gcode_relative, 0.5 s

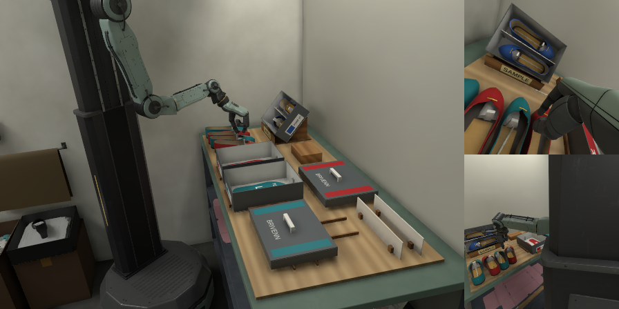R 210 512 107, 0 1 -100, 79 61 1, 4, tips 20 40 149, 21 73 151, 8 53 89, -13 49 80. Base. Camera 1367 -787 767, -62 66 -41, 75 66 -7

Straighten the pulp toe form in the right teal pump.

G91 G1 X-36.8 Y18.6 Z-12.0 A0.0 B-0.2 C2.8 S4.7
